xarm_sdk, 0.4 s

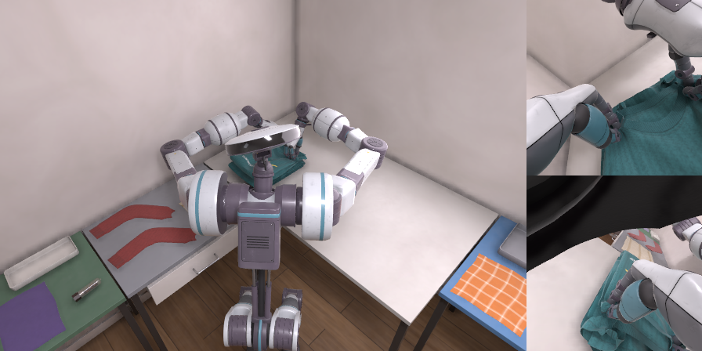R 734 -92 71, 0 -1 -100, -74 67 -1, 0, tips 21 46 155, 30 66 156, 6 64 155. L 863 44 68, 1 0 -100, -74 67 0, 0, tips 21 -47 154, 30 -67 155, 6 -64 155. Base. Camera -788 -133 1292, 74 10 -66, 9 -99 -5
right.set_servo_cartesian([733.6, -91.5, 70.7, -179.5, -0.6, -132.4])
right.set_gripper_position(0)
right.move_thumb(21.0, 45.9, 154.7)
right.move_index(30.1, 66.3, 155.8)
right.move_middle(6.0, 63.7, 155.3)
left.set_servo_cartesian([862.5, 44.2, 68.3, -179.9, 0.3, -132.2])
left.set_gripper_position(0)
left.move_thumb(21.5, -46.9, 154.1)
left.move_index(30.0, -67.3, 155.2)
left.move_middle(5.7, -64.1, 154.9)
base.move(0.0, 0.0, 0.0)

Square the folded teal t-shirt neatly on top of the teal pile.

right.set_servo_cartesian([733.7, -92.4, 72.5, -179.5, -0.7, -132.4])
right.set_gripper_position(4)
right.move_thumb(24.9, 78.0, 142.3)
right.move_index(29.0, 44.8, 146.7)
right.move_middle(6.9, 53.4, 149.5)
left.set_servo_cartesian([863.1, 44.7, 69.5, -179.9, 0.3, -132.2])
left.set_gripper_position(1)
left.move_thumb(24.6, -76.9, 141.9)
left.move_index(28.7, -48.3, 147.2)
left.move_middle(6.7, -55.1, 149.9)
